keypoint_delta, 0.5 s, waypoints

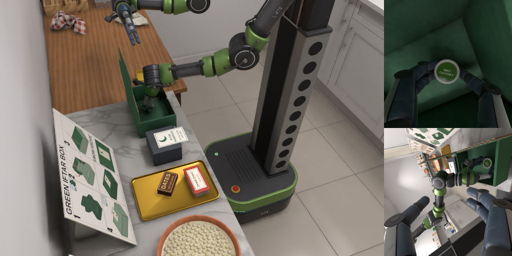R -231 718 1217, 37 44 -82, 1 88 47, 71, tips 0 -45 145, 12 44 146, -12 43 146. L -183 993 1108, -24 97 4, 18 0 98, 32, tips 0 24 144, 12 -25 146, -12 -24 146. Base. Camera 1837, 0 72 70, 100 0 0

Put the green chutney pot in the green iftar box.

R500500500499496498500504502t500500500i500500500m500500500 L500500500501500512497500488t500508500i500493500m500492500 B500500500
